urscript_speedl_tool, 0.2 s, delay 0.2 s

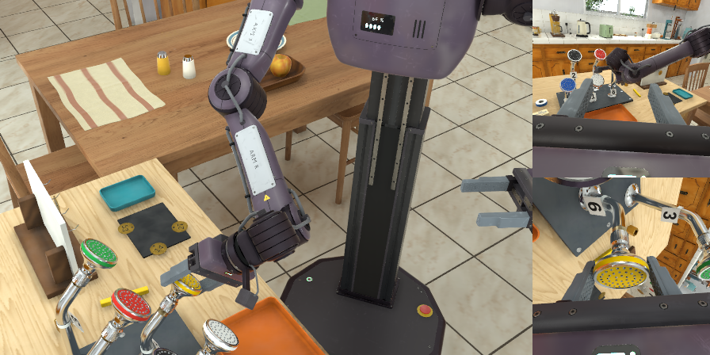R -146 797 714, -76 64 9, -63 -70 -32, 64. L 332 614 721, -100 0 -5, -5 0 100, 71. Camera 972, 0 62 79, 100 0 0

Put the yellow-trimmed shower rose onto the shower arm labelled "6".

speedl(in_tool([0.001, -0.003, 0.000, 0.78, 0.02, 1.33]), a=5) # right
rq_move(129) # right
speedl(in_tool([0.000, 0.000, 0.000, 0.00, 0.00, 0.00]), a=5) # left
rq_move(90) # left
